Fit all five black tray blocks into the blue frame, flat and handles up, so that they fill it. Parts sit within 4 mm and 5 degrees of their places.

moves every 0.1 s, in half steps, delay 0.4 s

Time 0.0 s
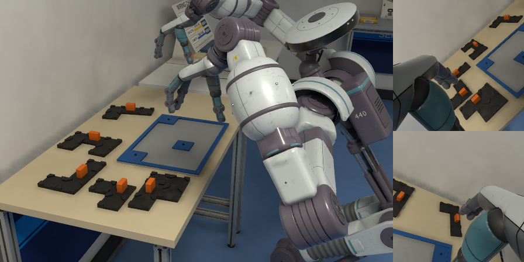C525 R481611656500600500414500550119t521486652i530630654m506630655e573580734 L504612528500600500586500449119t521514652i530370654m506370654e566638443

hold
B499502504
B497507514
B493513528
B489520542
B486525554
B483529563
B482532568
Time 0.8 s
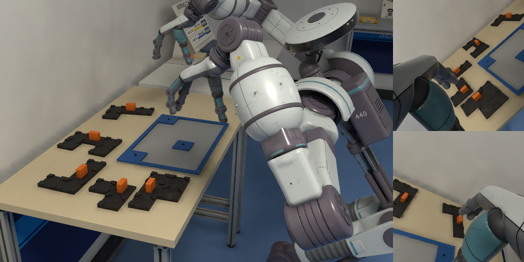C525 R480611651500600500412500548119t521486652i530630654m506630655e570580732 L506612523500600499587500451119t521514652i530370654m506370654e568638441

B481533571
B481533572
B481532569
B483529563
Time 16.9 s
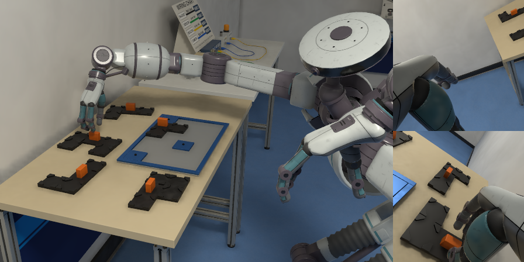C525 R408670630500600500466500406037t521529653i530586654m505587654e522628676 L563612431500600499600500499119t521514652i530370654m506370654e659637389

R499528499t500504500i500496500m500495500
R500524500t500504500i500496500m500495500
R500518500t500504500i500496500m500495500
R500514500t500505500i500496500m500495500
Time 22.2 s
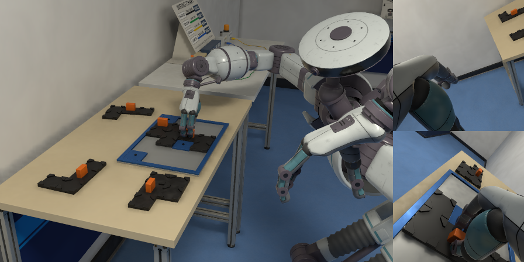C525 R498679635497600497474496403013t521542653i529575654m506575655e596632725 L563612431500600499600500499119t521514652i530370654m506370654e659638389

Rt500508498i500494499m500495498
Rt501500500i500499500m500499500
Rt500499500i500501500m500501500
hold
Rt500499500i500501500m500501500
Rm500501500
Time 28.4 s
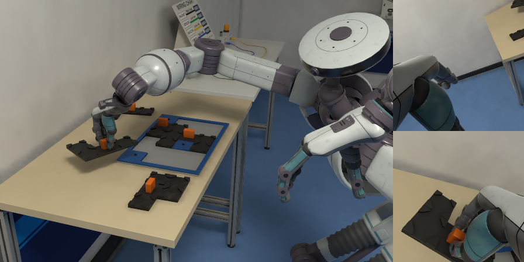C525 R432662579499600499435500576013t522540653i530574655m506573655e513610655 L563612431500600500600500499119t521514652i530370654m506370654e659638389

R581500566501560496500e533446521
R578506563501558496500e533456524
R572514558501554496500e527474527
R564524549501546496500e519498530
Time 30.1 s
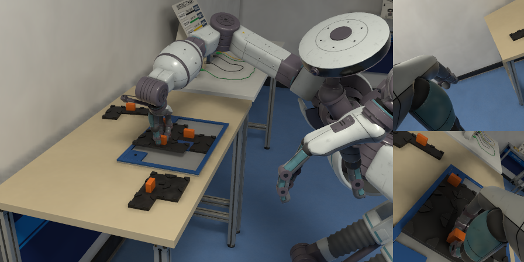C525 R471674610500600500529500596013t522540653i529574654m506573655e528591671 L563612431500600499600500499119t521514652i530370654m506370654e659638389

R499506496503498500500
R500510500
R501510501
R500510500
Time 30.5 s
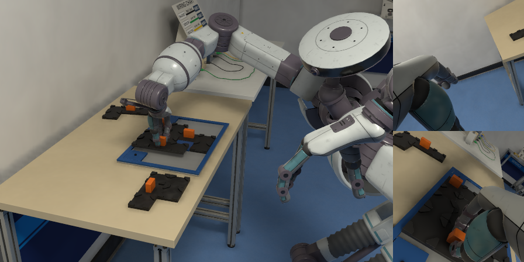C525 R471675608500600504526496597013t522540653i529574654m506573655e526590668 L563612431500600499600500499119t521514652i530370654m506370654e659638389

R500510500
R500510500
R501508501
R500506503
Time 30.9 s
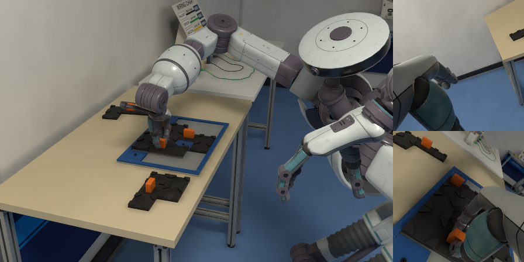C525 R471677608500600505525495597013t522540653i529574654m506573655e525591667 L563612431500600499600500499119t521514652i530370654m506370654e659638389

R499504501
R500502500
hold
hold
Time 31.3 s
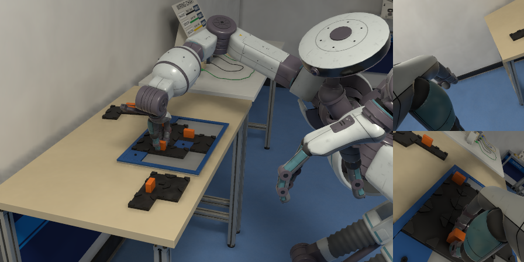C525 R471679608500600504525496597013t522540653i529574654m506573655e525592667 L563612431500600499600500499119t521514652i530370654m506370654e659638389

R500500500t500513496i500491497m500494497
Rt500505499i500497499m500498499
Rt500499500i500501500m500501500
hold
Rt500499500i500501500m500501500
Rt500499500m500501500
Rt500497500i500502500m500503500
R499486501t500493500i500506500m500507500e506486500
R499460501t500488500i500509500m500510500e510474499
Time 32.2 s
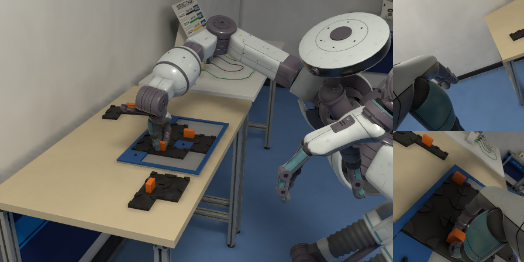C525 R471679609500600504525496597017t522539653i529576655m506575655e525593667 L563612431500600499600500499119t521514652i530370654m506370654e659638389

R493434518500498500500t500492500i500509500m500509500e523468514
R482424550t499497500e534472534
R469436582497498500500e541484549
R460464601497496500500e541498555
R454488612499496501500e537510554
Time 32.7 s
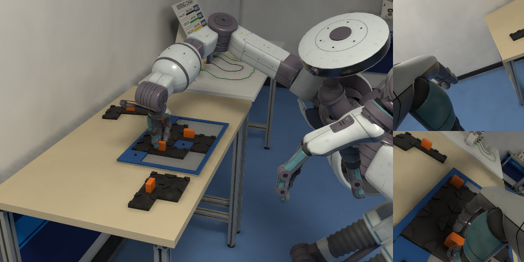C525 R470675609500600505525495597029t522532653i529581655m506582655e526590667 L563612431500600499600500499119t521514652i530370654m506370654e659638389

R454498615499496501500e536510549
R454500615499494501500e534510545
R455500616e531516542
R455500616500496503500e526518537
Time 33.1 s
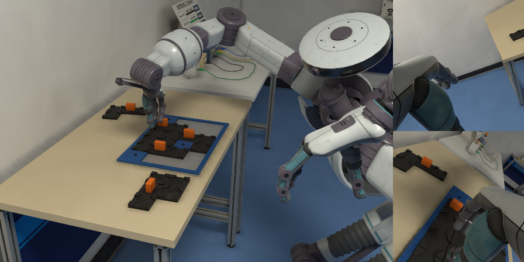C525 R463662627501600503523497597038t521529653i529587655m506587655e533586676 L563612431500600499600500499119t521514652i530370654m506370654e659638389

R453502616500496503500e523516531
R453502616500494503500e520512525
R454502615e516514521
R454500615500496503500e509532523
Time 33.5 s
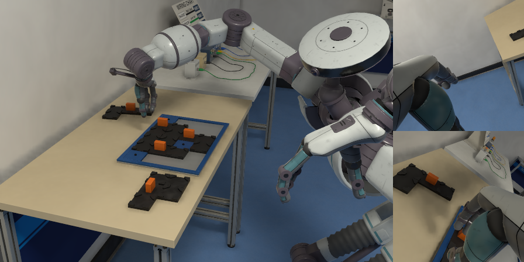C525 R453662652501600501520499598038t521529653i529587655m506587655e540589686 L563612431500600500600500499119t521514652i530370654m506370654e659638389

R454504615500496503500e504540521
R455514616501496501500e499536513
R455520611503494503500e493526504
R464530591e493522501
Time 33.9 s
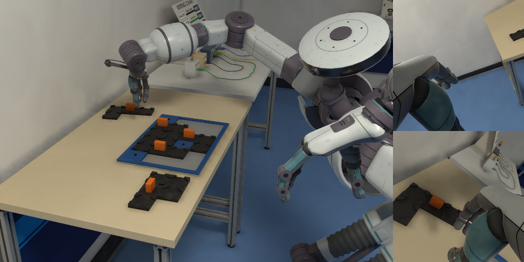C525 R443662676501600500517500599038t521529653i529587655m506587655e544593691 L563612431500600499600500499119t521514652i530370654m506370654e659638389

R475538560
R486534531503498503500
R493520510
hold
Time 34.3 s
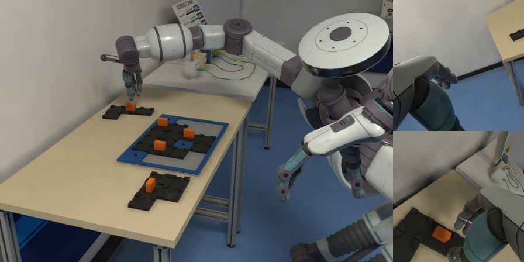C525 R434665701501600499514501599038t521529653i529587655m506587655e544600694 L563612431500600499600500499119t521514652i530370654m506370654e659638389

R500500497
hold
R497506497t500505500i500496500m500495499
R494516492t500506500i500495500m500494499
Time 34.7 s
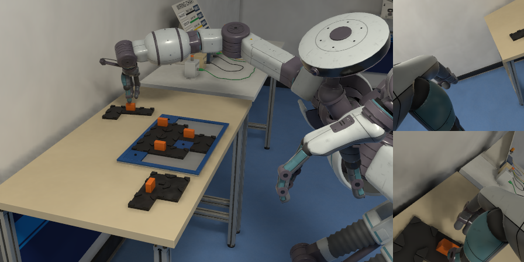C525 R431670707500600500513500599038t521529653i529587655m506587655e542603694 L563612431500600499600500499119t521514652i530370654m506370654e659638389

R493524490i500495500m500494500
R496528493t500504500i500495500m500495500
R499528496t500504500i500495500m500495500
R499526499i500495500m500495500
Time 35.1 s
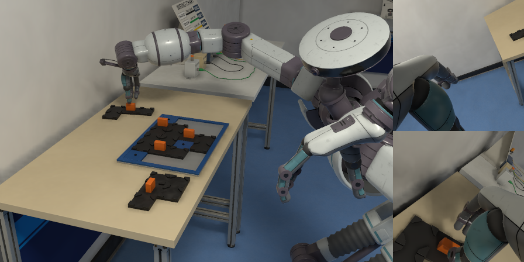C525 R431671706500600500513500599033t521531653i529585655m506584655e542604694 L563612431500600499600500499119t521514652i530370654m506370654e659638389

R500522500t500504500i500494500m500495500
R500516500t500504500i501494500m500495500
R499510499t500504500i501494500m500499500e496496496
R499508499t500503499i500498499m500499499
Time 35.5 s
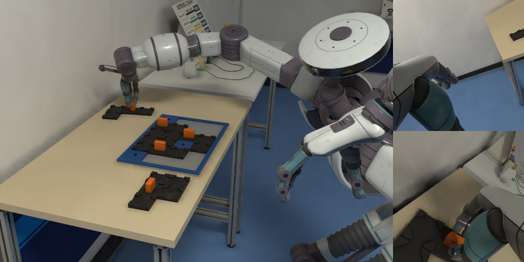C525 R430676705500600500513500599023t521536653i529579655m506578654e541606693 L563612431500600499600500499119t521514652i530370654m506370654e659638389

R500508500t501510497i499494497m500497498
R500510500t502516495i499490496m500494498
Rt502517495i500489496m500494498
hold
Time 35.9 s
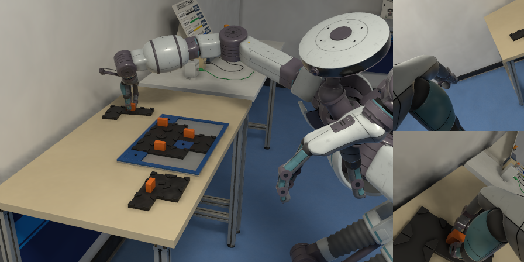C525 R430680705500600500513500599015t521539654i530574655m506575655e540607693 L563612431500600499600500499119t521514652i530370654m506370654e659638389

hold
R501486499
R503462494500496500500
R510430479500484500500
R521414456500468500500e544478532
R531426438500456500500
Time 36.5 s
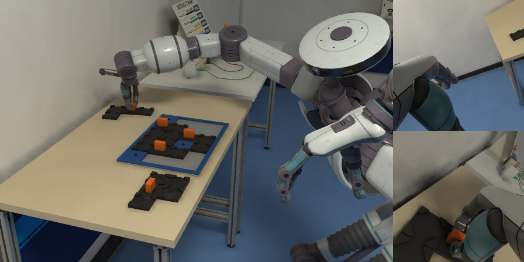C525 R430680705500600500513500599013t521540653i530573654m506574654e540607693 L563612431500600499600500499119t521514652i530370654m506370654e659638389

R535456428499448499500
R533480423499444499500e555520546
R533492421497442500500e553524544
R535498422497442500500
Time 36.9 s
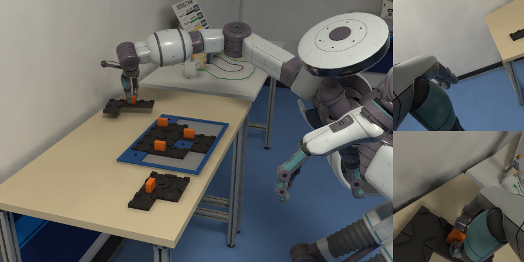C525 R431670701500600500504500600013t522540653i530573654m506574654e546603697 L563612431500600499600500499119t521514652i530370654m506370654e659638389

R536498421497444500500
R536500421497444500500e540530531
R535500422497442500500e537532528
R536502423497442500500e534522522
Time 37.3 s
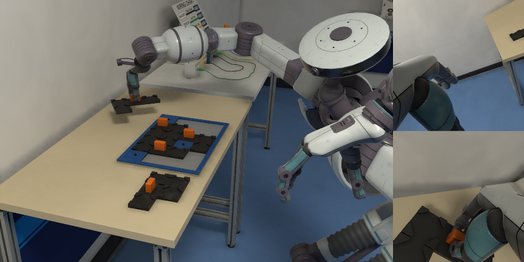C525 R440662684500600501461499592013t522540653i530573654m506574654e557605706 L563612431500600500600500499119t521514652i530370654m506370654e659638389

R535500422497444500500e530516518
R535500422497444500500e527512515
R535500422496442499500e526510514
R536500421496442499500e518510510
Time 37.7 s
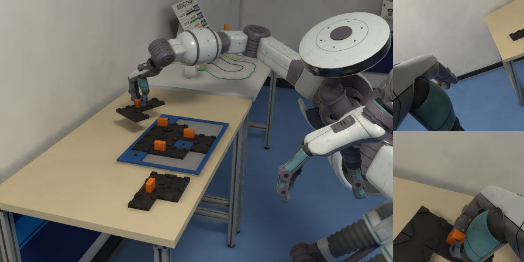C525 R447661667500600501427499568013t522540653i530573654m506574654e565609712 L563612431500600500600500499119t521514652i530370654m506370654e659637389

R535500422497442500500e517506508
R535502422497444500500
R535500422499444499500
R535500422497442497500
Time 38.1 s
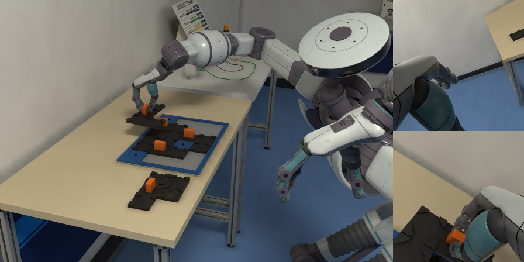C525 R455661650500600501405499532013t522540653i530573654m506574654e571612715 L563612431500600500600500499119t521514652i530370654m506370654e659638389

R535500422496442499500e494500497
R535500422497444500500e489498494
R533498421497444500500e483496492
R533500421497442497500
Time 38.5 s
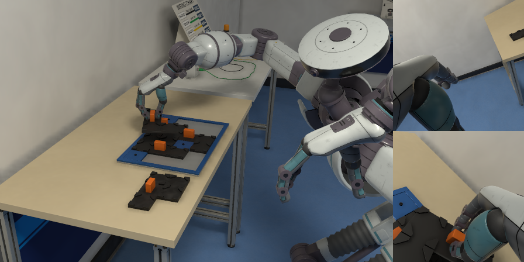C525 R463661634499600501400499490013t522540653i530573654m506574654e573613716 L563612431500600499600500499119t521514652i530370654m506370654e659638389

R533500421497442497500
R532504422499444499500
R533508423499444499500
R531514429497448497500e457504478
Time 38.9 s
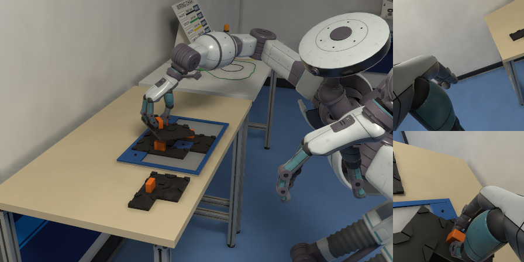C525 R470661617499600501413500450013t522540653i530573654m506574654e571612715 L563612431500600499600500499119t521514652i530370654m506370654e659638389

R527522436497454497500e459502476
R521534448499462499500
R517544460499472499500
R510540476499484499500
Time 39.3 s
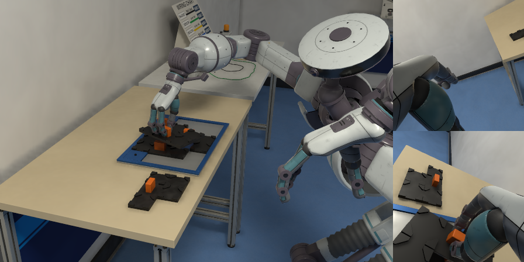C525 R478662600499600501442500419013t522540653i530573654m506574654e563613711 L563612431500600499600500499119t521514652i530370654m506370654e659638389

R506532489499492499500
R503518497
hold
hold
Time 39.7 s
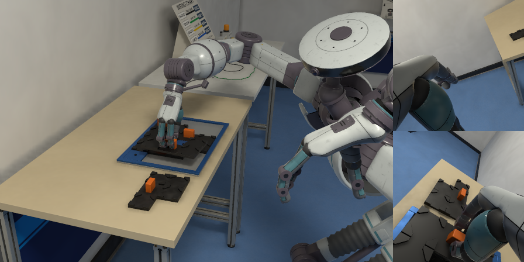C525 R483669589499600501467500406013t522540653i530573654m506574654e555615707 L563612431500600499600500499119t521514652i530370654m506370654e659638389

hold
R499500499
R497502497501500499500
R497502497503498497500
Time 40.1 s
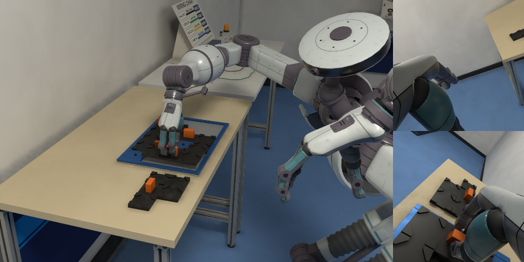C525 R483673588500600500471500404013t522540653i530573654m506574654e554617706 L563612431500600499600500499119t521514652i530370654m506370654e659638389

R496504496
R497506497503498500500
R499508499
R500508500
R500510500
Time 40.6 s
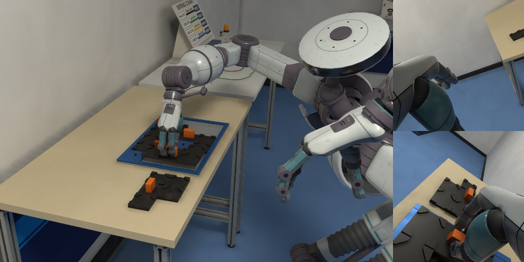C525 R483674587501600501471501404013t522540653i530573654m506574654e553617705 L563612431500600499600500499119t521514652i530370654m506370654e659638389

R500510500
R500510500e500496500
R500510500
R500508500
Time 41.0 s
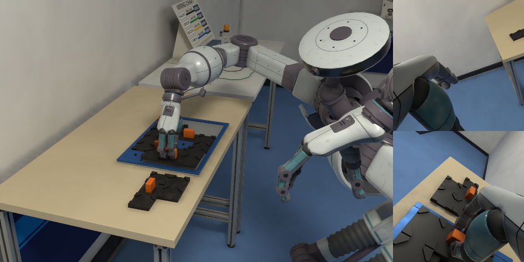C525 R483676587501600502472502404013t522540653i530573654m506574654e551618705 L563612431500600499600500499119t521514652i530370654m506370654e659638389

R500506500
R500502500
R500502500
R500500500
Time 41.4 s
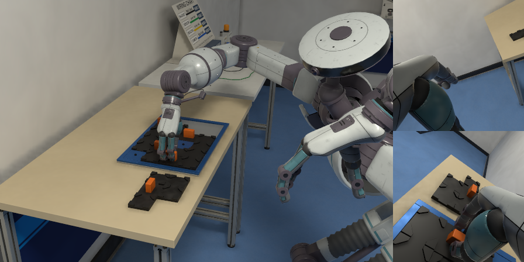C525 R482678587501600502472502404013t522540653i530573654m506574654e551618705 L563612431500600499600500499119t521514652i530370654m506370654e659637389

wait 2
Rt501509497i499495498m500497499
Rt499500500i500499500m500499500
R500498500t500499500i500501500m500501500
hold
R500500500t501500500i500501500m500501500
Rt500499500i500501500m500502500
Rt500495500i500506500m500505500
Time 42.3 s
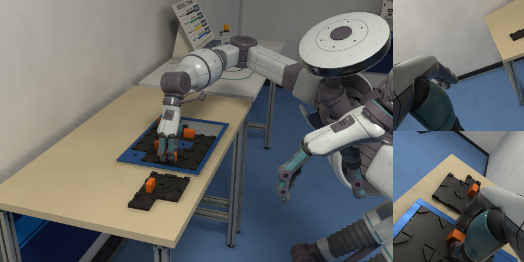C525 R483679587501600502472502404014t522540653i530574654m506574654e551618705 L563612431500600499600500499119t521514652i530370654m506370654e659637389

R499484499t500491500i500509500m500509500
R499456496500498500500i500510500m500510500
R496436484500484500500
R491434466500464500500t500499500e457480463 Le500502500
R486448452500450500500e440486449
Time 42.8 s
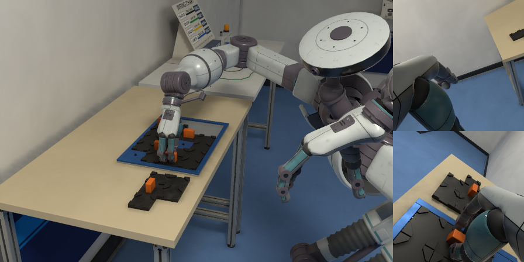C525 R483679587501600502472502404023t521535653i530578654m506578654e551618705 L563612431500600499600500499119t521514652i530370654m506370654e659637389

R483466446499444499500e429494438
R483484446499442499500
R483492449500442500500
R484496448500444500500e430512423
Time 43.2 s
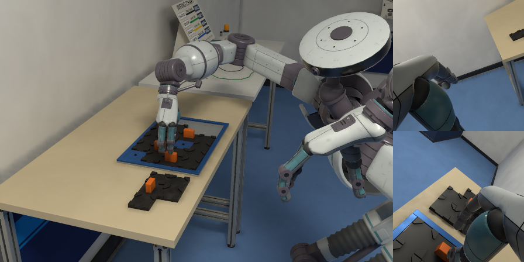C525 R481666582500600502489502401037t521529653i530586654m506587654e547615701 L563612431500600499600500499119t521514652i530370654m506370654e659637389

R484500448501444499500e433508417
R483502446501444499500e434508410
R483504446500444500500e439504406
R484504448500444500500e443502401
